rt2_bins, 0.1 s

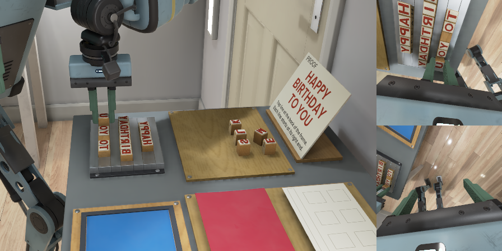R 387 -192 194, 0 0 -100, 0 -100 0, 110. L 368 89 40, 0 0 -100, -70 -72 1, 20. Base. Camera 963 -470 493, -50 71 -51, 81 59 4

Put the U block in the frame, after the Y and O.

0 128 128 128 128 128 128 0 128 128 126 128 128 128 255 128 128 128
